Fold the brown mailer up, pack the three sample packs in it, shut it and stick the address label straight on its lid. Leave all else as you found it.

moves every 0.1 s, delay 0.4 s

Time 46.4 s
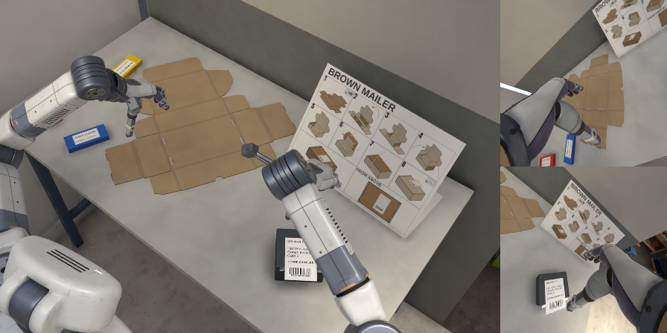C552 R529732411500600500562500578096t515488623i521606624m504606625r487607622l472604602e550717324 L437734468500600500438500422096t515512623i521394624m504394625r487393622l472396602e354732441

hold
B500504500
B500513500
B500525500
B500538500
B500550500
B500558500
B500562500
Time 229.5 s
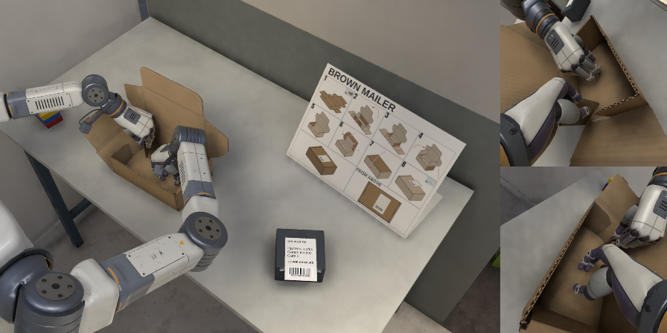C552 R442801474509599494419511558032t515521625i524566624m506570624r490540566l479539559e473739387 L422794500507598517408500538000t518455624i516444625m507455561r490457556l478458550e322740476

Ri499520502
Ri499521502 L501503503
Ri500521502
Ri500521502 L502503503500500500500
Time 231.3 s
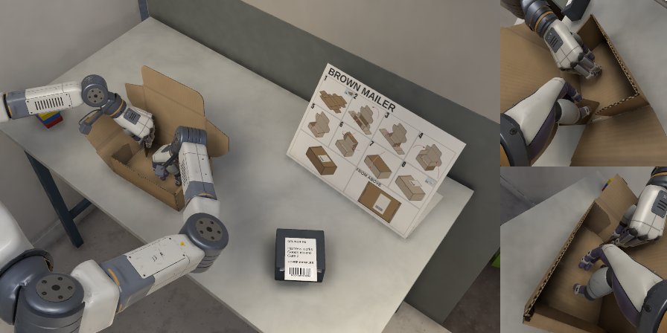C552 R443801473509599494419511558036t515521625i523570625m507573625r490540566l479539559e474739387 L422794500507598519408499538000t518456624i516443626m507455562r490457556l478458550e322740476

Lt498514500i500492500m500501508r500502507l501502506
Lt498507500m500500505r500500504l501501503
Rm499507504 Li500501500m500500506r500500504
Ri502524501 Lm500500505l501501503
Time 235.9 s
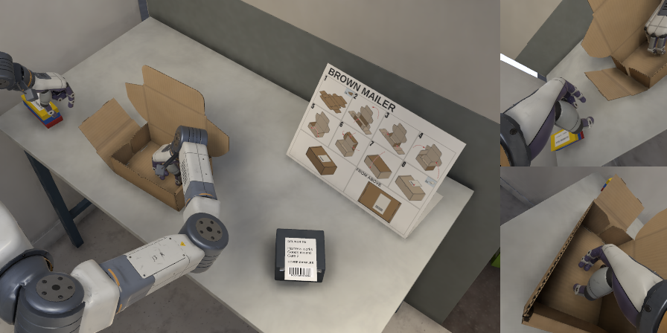C552 R443801474508600494419510558037t515521625i524572626m506573626r490540566l479539559e474739387 L369763505500600500430500429034t515485626i515418627m507455590r490460566l479461559e274706463

hold
L501505503
Ri500521501 L501513503499499499500
L502523504498499498500
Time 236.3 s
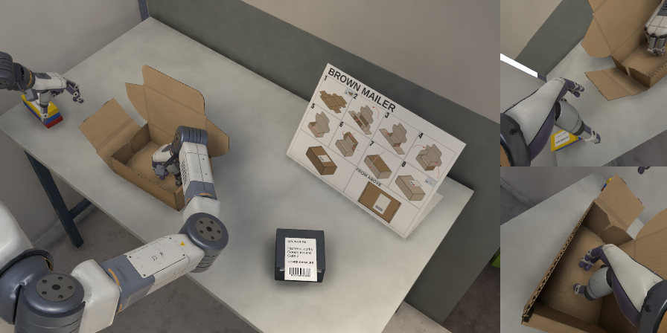C552 R443801474508599494419510558037t515521625i524572625m506573625r490540566l479539559e474739387 L369763505500600500430500429096t515512623i523396625m505397626r490460566l479461559e274706463

L502533504497500497500
L503539504497501496500
L507538500497503495500
L512531497497505495500
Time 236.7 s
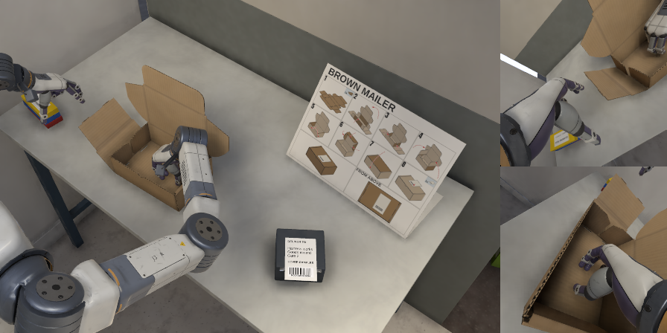C552 R443801474508599494419510558037t515521625i523572625m506573625r490540566l479539559e474739387 L369765505501600500430501428096t515512623i524394624m506393625r490460566l479461559e274706463

Rm500501501 L520520493497511495500
L526510491498516494500
Ri501521501 L525504493499518493500e509508506
L521503495499518493500
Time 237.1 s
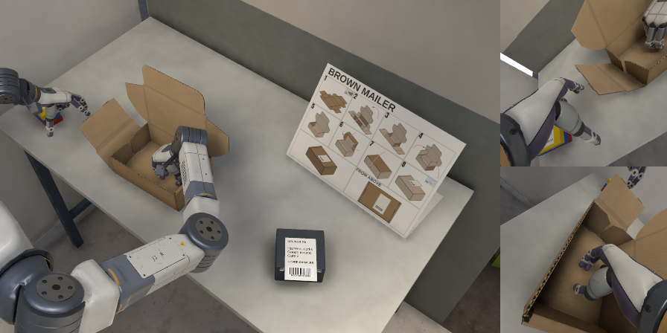C552 R443801474508599494419510558037t515521625i524572625m506573625r490540566l479539559e474739387 L370778505506600496429502429096t515512623i524394624m506393625r490460566l479461559e275710463

L518502499500519494500
L517503500500519494500
Ri501520502m500501502 L515502502500519494500
L515501503501519494500
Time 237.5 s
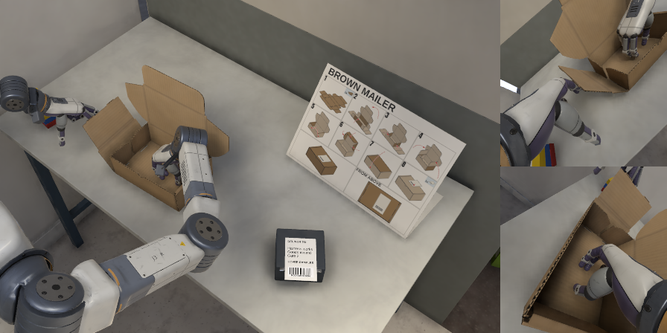C552 R443801474508599494419510558037t515521625i524572625m506573625r490540566l479539559e474739387 L380783500514599491415508447096t515512623i524394624m506393625r490460566l479461559e279716466

L515499503502519494500
L517498503502519495500
L518497503502519495500
Ri501521500m500502500 L520497502502519494500
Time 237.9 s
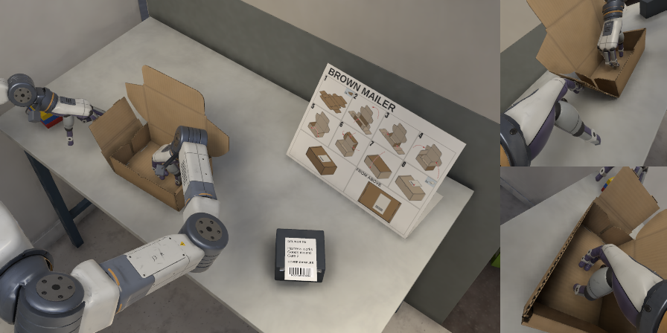C552 R443801474508599494419510558036t515521625i524572625m506572625r490540566l479539559e474739387 L387783499520597487405516472096t515512623i523394624m506393625r490460566l479461559e283721468

L522499501502519494500
L524501499503518494500i501498499
L527504496503517495500
L529507493503516496500i502493498
